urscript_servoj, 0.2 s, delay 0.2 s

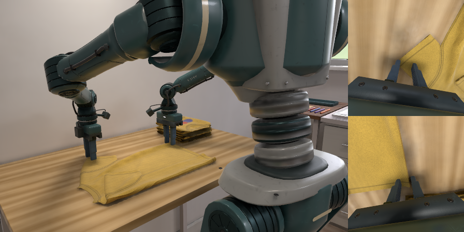R joints 79 6 -115 55 -84 62 -51, 538 -55 823, -1 0 -100, 98 18 0, 27. L joints 68 29 -89 53 80 -71 -54, 573 261 822, 0 1 -100, -98 -17 0, 31. Torso joints 463. Base. Camera -388 488 1186, 83 -51 -23, -53 -85 -2
servoj([1.3749, 0.1121, -2.0095, 0.9633, -1.4615, 1.0835, -0.8849]) # right
rq_move(193) # right
servoj([1.1861, 0.5116, -1.5589, 0.9302, 1.3933, -1.2321, -0.9483]) # left
rq_move(184) # left
set_torso([0.463])
set_base([0.000, 0.000, 0.0000])

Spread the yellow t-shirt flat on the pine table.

servoj([1.3668, 0.1084, -2.0103, 0.9506, -1.4638, 1.0776, -0.8908]) # right
servoj([1.1796, 0.5074, -1.5581, 0.9197, 1.3908, -1.2239, -0.9528]) # left
set_base([0.000, 0.000, -0.0001])
